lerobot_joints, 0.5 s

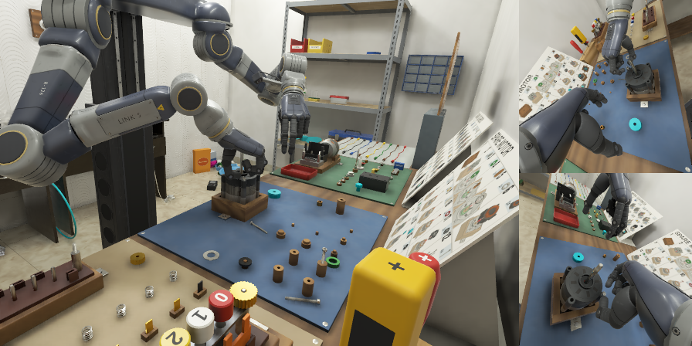R joints 57 36 -86 113 50 -69 -9, 403 -40 98, -1 14 -99, 58 80 11, 9, tips 17 30 106, 18 64 107, 6 44 73, -9 40 65, -21 39 59. L joints 66 62 -85 116 73 -69 -10, 410 140 153, 0 0 -100, -56 83 0, 86, tips 15 4 124, 24 -97 125, 7 -97 125, -10 -40 66, -21 -39 59. Torso joints 619. Base. Camera 764 -585 332, -49 82 -32, 85 53 6
{"right_j1.pos": 57.2, "right_j2.pos": 35.7, "right_j3.pos": -85.9, "right_j4.pos": 112.9, "right_j5.pos": 50.4, "right_j6.pos": -69.0, "right_j7.pos": -9.1, "right_grip.pos": 9, "right_thumb_x.pos": 17.2, "right_thumb_y.pos": 29.8, "right_thumb_z.pos": 106.0, "right_index_x.pos": 18.0, "right_index_y.pos": 64.0, "right_index_z.pos": 107.3, "right_middle_x.pos": 6.0, "right_middle_y.pos": 43.6, "right_middle_z.pos": 73.2, "right_ring_x.pos": -9.5, "right_ring_y.pos": 39.8, "right_ring_z.pos": 64.8, "right_little_x.pos": -21.4, "right_little_y.pos": 39.2, "right_little_z.pos": 58.8, "left_j1.pos": 65.9, "left_j2.pos": 62.3, "left_j3.pos": -85.2, "left_j4.pos": 116.1, "left_j5.pos": 73.0, "left_j6.pos": -69.3, "left_j7.pos": -10.5, "left_grip.pos": 90, "left_thumb_x.pos": 15.2, "left_thumb_y.pos": 4.3, "left_thumb_z.pos": 124.1, "left_index_x.pos": 24.0, "left_index_y.pos": -97.2, "left_index_z.pos": 125.3, "left_middle_x.pos": 6.6, "left_middle_y.pos": -96.9, "left_middle_z.pos": 125.3, "left_ring_x.pos": -9.6, "left_ring_y.pos": -40.0, "left_ring_z.pos": 66.0, "left_little_x.pos": -21.0, "left_little_y.pos": -39.2, "left_little_z.pos": 59.5, "t1.pos": 619.1, "forward.pos": 0.0, "left.pos": 0.0, "turn_left.pos": 0.0}

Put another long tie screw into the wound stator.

{"right_j1.pos": 54.4, "right_j2.pos": 39.6, "right_j3.pos": -82.2, "right_j4.pos": 112.2, "right_j5.pos": 54.3, "right_j6.pos": -69.9, "right_j7.pos": -8.3, "right_grip.pos": 10, "right_thumb_x.pos": 17.2, "right_thumb_y.pos": 29.8, "right_thumb_z.pos": 106.0, "right_index_x.pos": 18.0, "right_index_y.pos": 63.9, "right_index_z.pos": 107.2, "right_middle_x.pos": 5.9, "right_middle_y.pos": 43.8, "right_middle_z.pos": 73.7, "right_ring_x.pos": -9.5, "right_ring_y.pos": 39.9, "right_ring_z.pos": 65.5, "right_little_x.pos": -21.1, "right_little_y.pos": 39.1, "right_little_z.pos": 59.5, "left_j1.pos": 65.8, "left_j2.pos": 62.4, "left_j3.pos": -85.1, "left_j4.pos": 116.0, "left_j5.pos": 73.0, "left_j6.pos": -69.4, "left_j7.pos": -10.4, "left_grip.pos": 90, "left_thumb_x.pos": 15.3, "left_thumb_y.pos": 4.7, "left_thumb_z.pos": 124.1, "left_index_x.pos": 24.0, "left_index_y.pos": -97.4, "left_index_z.pos": 125.3, "left_middle_x.pos": 6.6, "left_middle_y.pos": -96.9, "left_middle_z.pos": 125.3, "left_ring_x.pos": -9.7, "left_ring_y.pos": -40.0, "left_ring_z.pos": 66.2, "left_little_x.pos": -21.5, "left_little_y.pos": -39.2, "left_little_z.pos": 59.1, "t1.pos": 618.4, "forward.pos": 0.1, "left.pos": 0.1, "turn_left.pos": 0.0}
